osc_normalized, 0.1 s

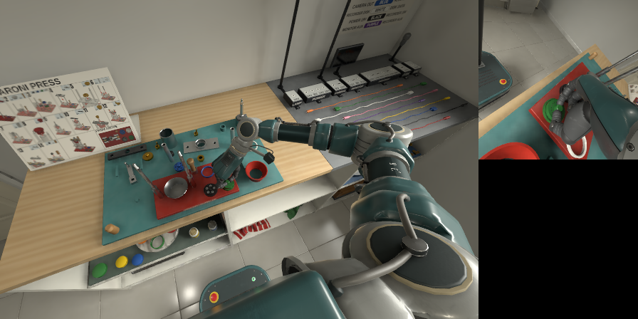R 423 -98 39, -1 6 -100, -34 94 6, 3, tips 18 34 106, 19 58 108, 6 44 63, -10 43 56, -22 42 51. Base. Camera 120 -30 639, 53 -20 -83, -36 -93 0

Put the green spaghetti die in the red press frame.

[0.000, 0.001, -0.018, 0.000, 0.000, 0.000, 1.00, 0.000, 0.000, 0.000, 0.000, 0.000, 0.000, 0.000, 0.000, 0.000, 0.000, 0.000, 0.000, 0.000, 0.000, 0.000, 0.000, 0.000, 0.000]
